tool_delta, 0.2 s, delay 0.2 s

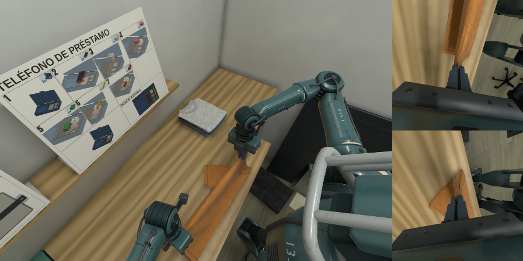R 187 681 409, 11 99 -8, 78 -14 -61, 4. L -54 683 106, 11 99 -8, 78 -14 -61, 4. Base. Camera 825, 0 79 62, 100 0 0

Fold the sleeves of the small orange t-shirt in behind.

R500472516488500500499 L500472516488500500499
